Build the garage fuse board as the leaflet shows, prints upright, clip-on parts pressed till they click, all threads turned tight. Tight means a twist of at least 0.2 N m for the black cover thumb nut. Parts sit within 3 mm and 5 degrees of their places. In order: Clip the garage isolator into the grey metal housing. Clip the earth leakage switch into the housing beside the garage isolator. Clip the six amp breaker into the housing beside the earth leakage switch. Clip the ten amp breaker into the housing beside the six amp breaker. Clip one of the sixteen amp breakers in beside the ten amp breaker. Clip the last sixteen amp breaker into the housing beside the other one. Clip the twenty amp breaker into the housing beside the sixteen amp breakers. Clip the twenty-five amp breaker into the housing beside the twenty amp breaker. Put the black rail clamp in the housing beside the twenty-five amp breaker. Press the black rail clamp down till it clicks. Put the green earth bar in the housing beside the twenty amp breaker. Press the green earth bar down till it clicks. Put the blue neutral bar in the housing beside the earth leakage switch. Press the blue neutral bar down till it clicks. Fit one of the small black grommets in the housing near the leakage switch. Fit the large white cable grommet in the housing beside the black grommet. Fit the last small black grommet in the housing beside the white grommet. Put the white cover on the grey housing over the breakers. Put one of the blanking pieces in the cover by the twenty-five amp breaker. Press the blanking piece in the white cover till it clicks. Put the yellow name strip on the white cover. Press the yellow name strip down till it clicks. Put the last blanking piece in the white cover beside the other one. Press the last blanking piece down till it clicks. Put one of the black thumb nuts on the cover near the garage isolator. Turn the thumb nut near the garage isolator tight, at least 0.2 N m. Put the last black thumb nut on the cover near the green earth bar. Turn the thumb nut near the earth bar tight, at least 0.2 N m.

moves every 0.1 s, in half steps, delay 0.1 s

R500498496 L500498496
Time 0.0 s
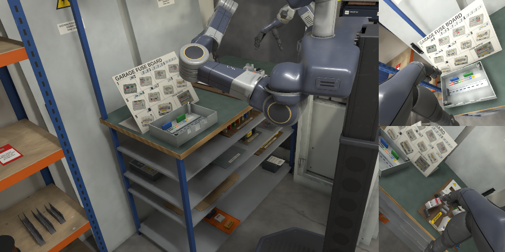C530 R585614620500600500413500549096t515488623i521606624m504606625r487607622l472604602e657622599 L508603564500600500587500452096t515512623i521394624m504394625r487393622l472396602e499578484

L488494493504498498500
L470488491510494496500
L447480484518488495500
L423472476526484495500
L411466470530482495500
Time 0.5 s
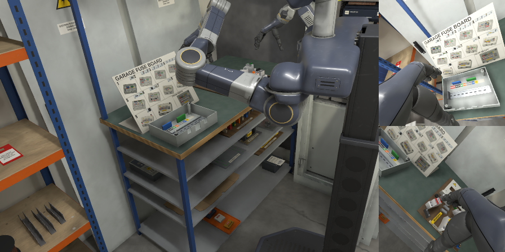C530 R585614620500600500413500549096t515488623i521606624m504606625r487607622l472604602e657622599 L499600562503599510590502457096t515512623i521394624m504394625r487393622l472396602e496579479

L410464462530480495500e475512435
R502498498 L412462456528480497500e481508433
L416462452528480499500e485510439
L418462448526480501500e487516439
L423462442526480501500e489518439
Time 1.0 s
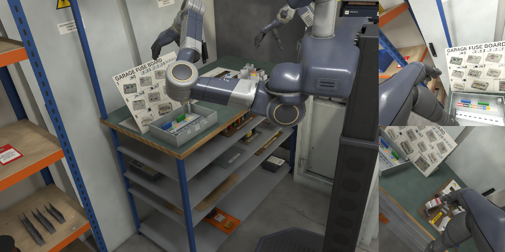C530 R585614620500600500413500549096t515488623i521606624m504606625r487607622l472604602e657622599 L474589553501593537597508477096t515512623i521394624m504394625r487393622l472396602e489583461

L425462438526480501500e493516440
L427462435524480501500e497516442
L431464429524480503500e499518446
L435464427522480505500e501520446
L440464423522480505500e505514444
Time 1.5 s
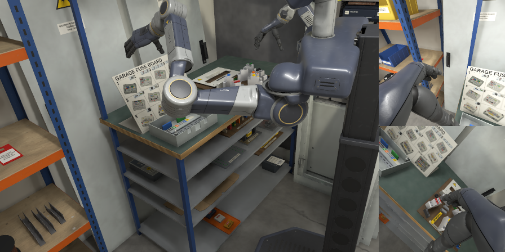C530 R585614620500600500413500549096t515488623i521606624m504606625r487607622l472604602e657622599 L451578534489580559599513500096t515512623i521394624m504394625r487393622l472396602e487588441

L442464419522480505500
L448466417520480505500
L450468416520482507500
L454468414520482507500e512516449
L458468410518480507500
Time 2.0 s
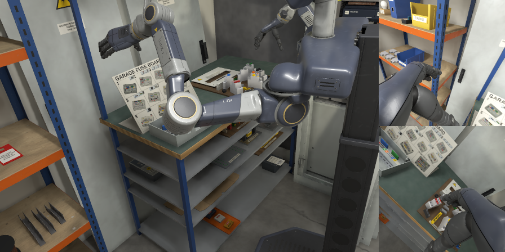C530 R585614619500600500413500549096t515488623i521606624m504606625r487607622l472604602e657622599 L436569514475568569597516519096t515512623i521394624m504394625r487393622l472396602e489593430

L462470408518480507500
L466470406518480509500e516518457
L470472405516480509500e518516457
L474472405516480509500e518518461
L478474403516480509500e520518461
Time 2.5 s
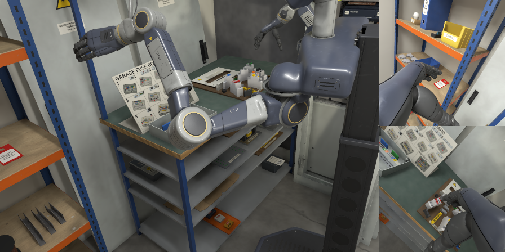C530 R585614619500600500413500549096t515488623i521606624m504606625r487607622l472604602e657622599 L425560489457554573590518540096t515512623i521394624m504394625r487393622l472396602e493597417

R502500498 L483474401516480509500e522516461
L487476401516480509500e522514465
L491476401514482509500e522518467
L495478400514482509500e524518467
L499480400514480509500e524516467
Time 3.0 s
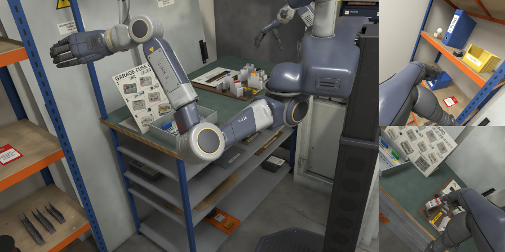C530 R585614619500600500413500549096t515488623i521606624m504606625r487607622l472604602e657622599 L419552459439538569578518560096t515512623i521394624m504394625r487393622l472396602e501602404

L503482400514480509500e528518467
L507480400512480511500
L511482398512480511500
L515486399512480509500
L515492399514482509500e527520475
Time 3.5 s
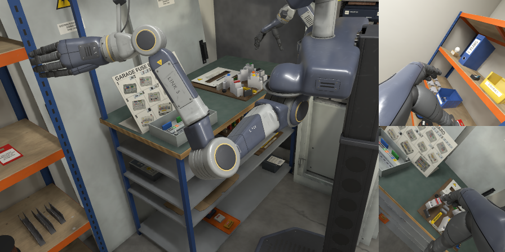C530 R585614619500600500413500549096t515488623i521606624m504606625r487607622l472604602e657622599 L420548433425525561565516574096t515512623i521394624m504394625r487393622l472396602e507607397

L513500400514482509500e529526477
L511512400516484507500e527532481
L507524402518486505500e525536485
L496542410520490501500
L487560425522496499500
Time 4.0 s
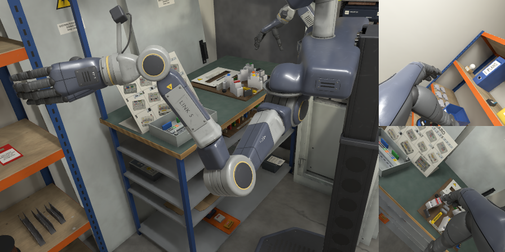C530 R585614619500600500413500549096t515488623i521606624m504606625r487607622l472604602e657622599 L421552403415511551552506585096t515512623i521394624m504394625r487393622l472396602e515617391

L474578449522500495500
L465588472522506493500e505548512
L460590496520510491500e503544516
L459590512518512491500e497542522
L461590526518514491500e495540524
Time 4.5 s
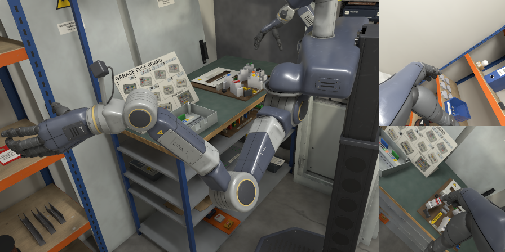C530 R585614619500600500413500549096t515488623i521606624m504606625r487607622l472604602e656622599 L412573397418506557556486582096t515512623i521394624m504394625r487393622l472396602e517628394

L462588534516514491500
L464584542514514491500
L468582545515514489500
L472582549517516489500
L474582551516514491500e499528524
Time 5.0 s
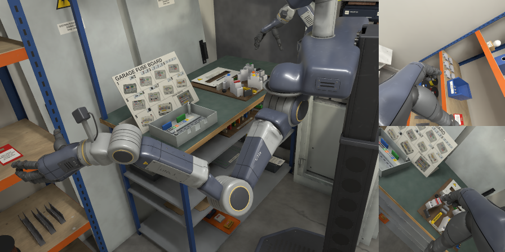C530 R585614619500600500413500549096t515488623i521606624m504606625r487607622l472604602e657622599 L402598408428504569564469570096t515512623i521394624m504394625r487393622l472396602e515639402

L478584551514514491500
L482584553515514489500
L485584555515512489500
L487584555515512489500
L491584556515512489500
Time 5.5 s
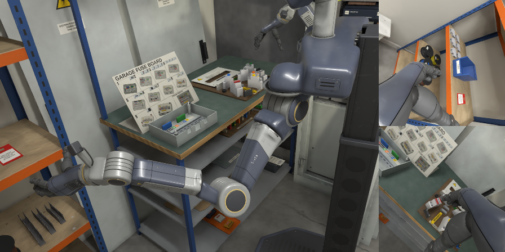C530 R585614619500600500413500549096t515488623i521606624m504606625r487607622l472604602e657622599 L396621424437500578569452555096t515512623i521394624m504394625r487393622l472396602e514647410

L495584556515510489500e505526524
L499584556513510489500e509526522
L503584558513510489500e507524526
L505584558515508489500
L509584558515508489500
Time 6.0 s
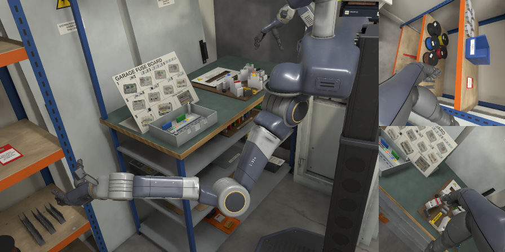C530 R585614619500600500413500549096t515488623i521606624m504606625r487607622l472604602e657622599 L396645440445495584567438541096t515512623i521394624m504394625r487393622l472396602e516655417

L513584557513508487500
L515582555513508487500
L519582557513508487500
L523582557513508487500
L527582555511506486500e517520519
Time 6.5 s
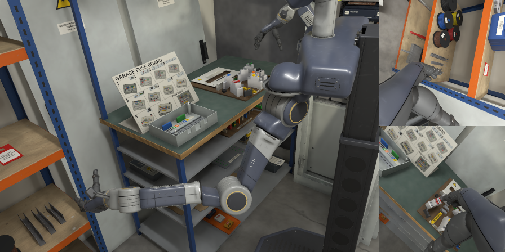C530 R585614619500600500413500549096t515488623i521606624m504606625r487607622l472604602e657622599 L400671458452491587561425526096t515512623i521394624m504394625r487393622l472396602e520663427

L532582554511506486500
L536580552511504486500
L538580552511504484500
L540580550511504484500
L544578548511504484500
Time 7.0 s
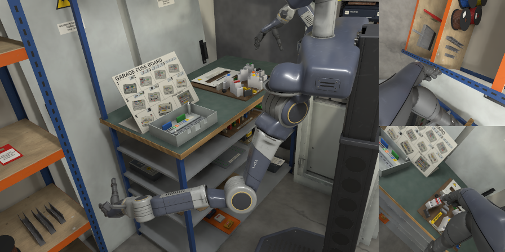C530 R585614619500600500413500549096t515488623i521606624m504606625r487607622l472604602e657622599 L410694473454488588550415515096t515512623i521394624m504394625r487393622l472396602e526668434

L548578546509504484500
L550576544507504486500
L554576543507504484500
L556574541507502484500
L560574539507502484500e524510511
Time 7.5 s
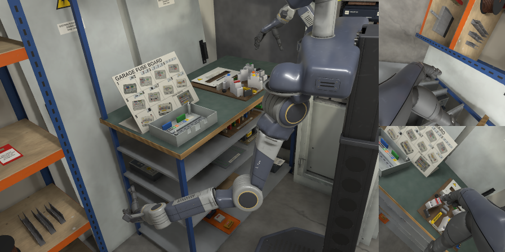C530 R585614619500600500413500549096t515488623i521606624m504606625r487607622l472604602e657622599 L423714485455488588538408507096t515512623i521394624m504394625r487393622l472396602e531672439

L562572537507502484500
L565572533505502484500
L569570533505502482500
L571568529503502482500
L571568525503500484500
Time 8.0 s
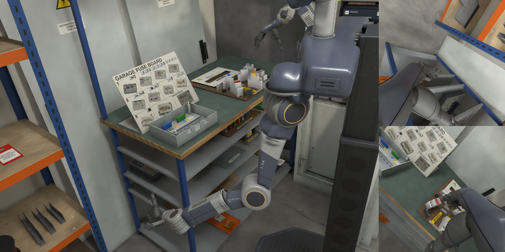C530 R585614619500600500413500549096t515488623i521606624m504606625r487607622l472604602e657622599 L443736495455492589522402502096t515512623i521394624m504394625r487393622l472396602e540676443

L553548518503500488500
L524520507
hold
hold
hold
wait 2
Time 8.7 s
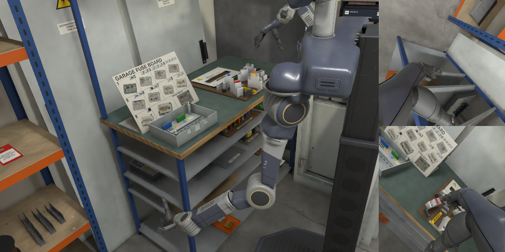C530 R585614619500600500413500549096t515488623i521606624m504606625r487607622l472604602e657622599 L450743498454493589516401501096t515512623i521394624m504394625r487393622l472396602e543676444

L500496496
hold
hold
L506504500
L534526508500500494500
L565552515501502486500
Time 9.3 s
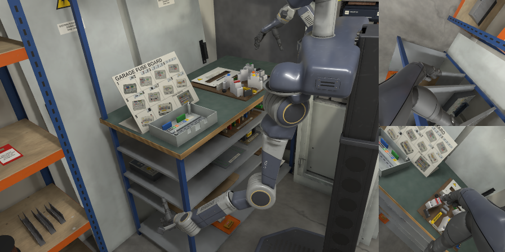C530 R585614619500600500413500549096t515488623i521606624m504606625r487607622l472604602e657622599 L451743498454493589516401501096t515512623i521394624m504394625r487393622l472396602e545677445

L581562518501502482500
L583560516501500482500
L586558512501500484500
L586556508499500484500
L588556504499500484500
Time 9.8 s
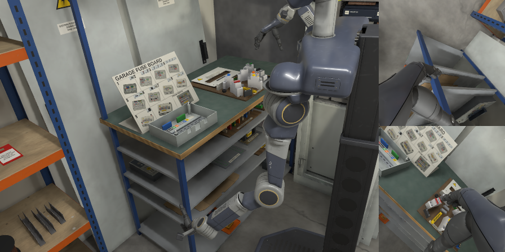C530 R585614620500600500413500549096t515488623i521606624m504606625r487607622l472604602e657622599 L473760502454501589500400501096t515512623i521394624m504394625r487393622l472396602e553678447

L588552500499500484500
L588550498497500484500
L590548496495500484500
L592546492495502484500
L593544488497502484500
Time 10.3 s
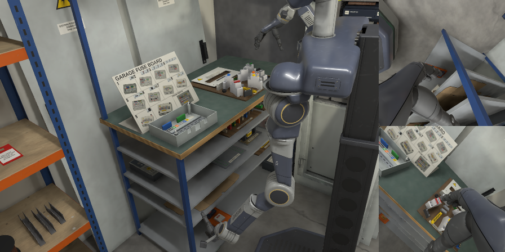C530 R585614620500600500413500549096t515488623i521606624m504606625r487607622l472604602e657622599 L496774502455510589486401503096t515512623i521394624m504394625r487393622l472396602e560679448

L593540486497500484500
L593538482495500484500
L593536478493500484500
L593534476493500484500
L593532474493502484500
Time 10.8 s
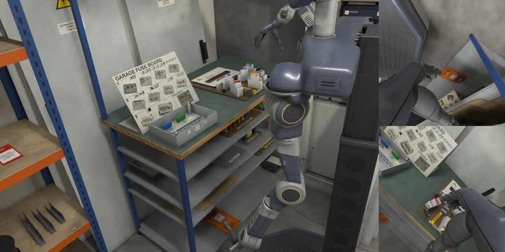C530 R585614620500600500413500549096t515488623i521606624m504606625r487607622l472604602e657622599 L522785498458521588471405509096t515512623i521394624m504394625r487393622l472396602e569678449

L593528470493502486500e529496517
L594526468491502486500
L590524468491500486500
L572518469493500488500
L551512476494502492500
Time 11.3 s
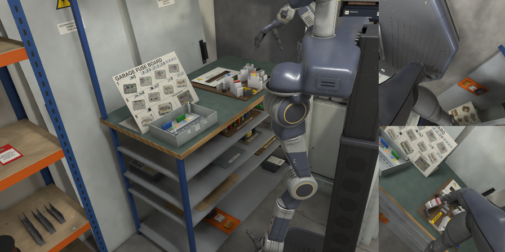C530 R585614620500600500413500549096t515488623i521606624m504606625r487607622l472604602e657622599 L548794490462534586457411516096t515512623i521394624m504394625r487393622l472396602e576677453

L527506487496502496500
hold
L498500498
hold
R500496498
R502488500
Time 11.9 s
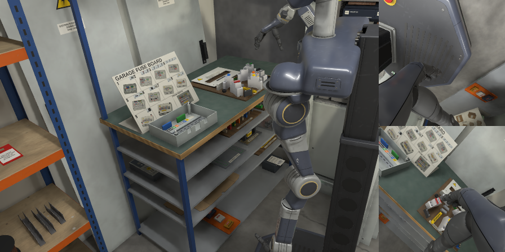C530 R585614620500600500413500549096t515488623i521606624m504606625r487607622l472604602e657622599 L555795487465538586454413519096t515512623i521394624m504394625r487393622l472396602e578677453

R502478506500502500500
R505472526500506500500
R510472551500508500500
R515482575500512500500
R518492589502514500500e500484504
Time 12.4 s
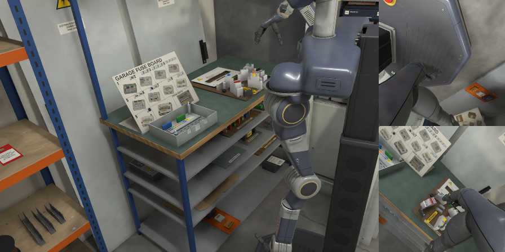C530 R587608626500600499414500552096t515488623i521606624m504606625r487607622l472604602e655617601 L555795487465538586454413519096t515512623i521394624m504394625r487393622l472396602e578677453

R520498595502514500500e496484506
R520500593502516500500e490486510
R516506583502514500500e490486510
R513512569502512500500
R508516542
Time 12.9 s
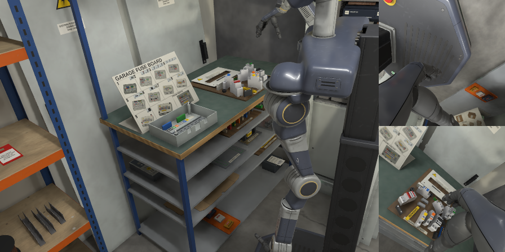C530 R592609654500600499423501564096t515488623i521606624m504606625r487607622l472604602e653613604 L555796487464538586454413519096t515512623i521394624m504394625r487393622l472396602e578677453

R505518516
R502510502502502500500
hold
hold
hold
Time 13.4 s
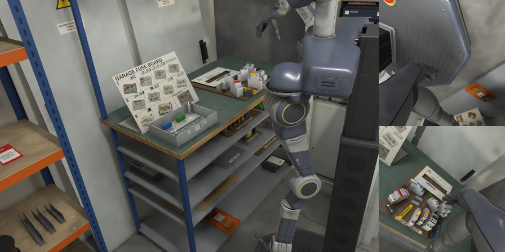C530 R593612658500600500425500566096t515488623i521606624m504606625r487607622l472604602e653614604 L555795487465538586454413519096t515512623i521394624m504394625r487393622l472396602e578677453

hold
hold
R500496494
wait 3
Rm500499500
Ri498500500m500485500r500492501l500499501
Ri496500500m500453485r500462496l502480507
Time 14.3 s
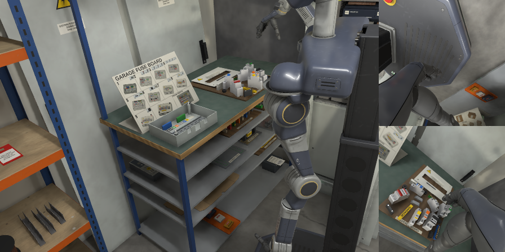C530 R593612658500600500425500566096t515488623i521606624m504605625r487606622l472604602e653614604 L555795487465538586454413519096t515512623i521394624m504394625r487393622l472396602e578677453

Ri495500500m501446465r502438471l505448498
Rm502461454r502449450l507439471
Ri498500500m502484466r503476452l505461452
Rl502488465
Rl500501484
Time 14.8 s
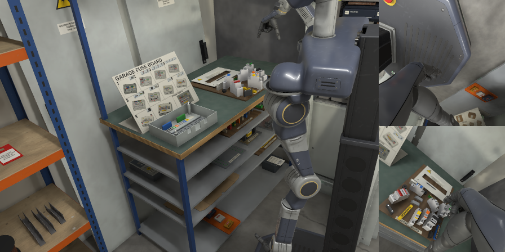C530 R593612658500600500425500566071t515488623i516605624m506544577r490540570l479538569e653614604 L555795487465538586454413519096t515512623i521394624m504394625r487393622l472396602e578677453

Rr500500498
R492506498500502500500t500508501i500492501m500500499l500501497
R474520495500508500500t500512501i500489501
R452536494500516500500t500514501i500487501
R434552493500522500500t500513500i500486500
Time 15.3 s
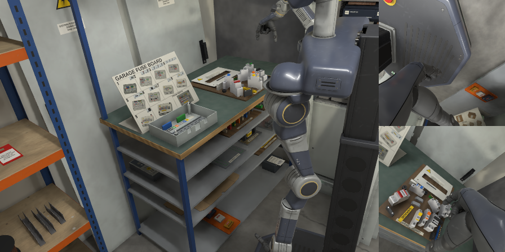C530 R587616657500600500429500571054t515500624i515594625m506544574r490540566l478539560e651617604 L555795487464538586454413519096t515512623i521394624m504394625r487393622l472396602e578677453

R422562492500524500500t500505501i500494501e469528511
R418564492502526500500t501522499i501478499m500500498r500501498l501500498e465524512
R418564490502528500500t500503500i500499500m499500500r500501500l501500500e459522514
R416564490500528500500t501520497i501481497m500500499r500500499l500500499e451522516
R420566492500526500500t499494500i499507500m500500501r500500501l500500501e445522515
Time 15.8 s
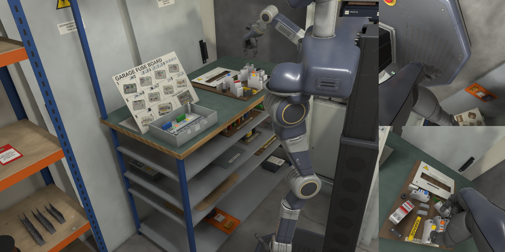C530 R565634656500600500449500586028t516517624i516576625m506544573r490540565l479539559e640624608 L555795487465538586454413519096t515512623i521394624m504394625r487393622l472396602e578677453

R426570493500524500500e447524512
R440572493502520500500e458530504
R460572494502514500500e472536495
R480562495500508502500e486530491
R492544496
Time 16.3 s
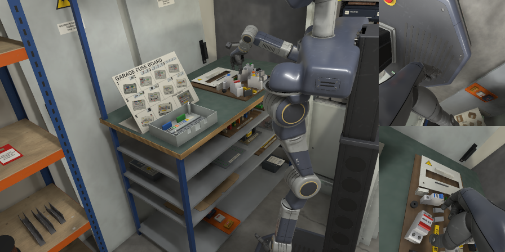C530 R550654655500600500464500593037t515511625i515583626m506544574r490540566l479539560e630632609 L555795487465538586454413519096t515512623i521394624m504394625r487393622l472396602e578677453

R498524496
hold
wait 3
R502498498
R502496498
hold
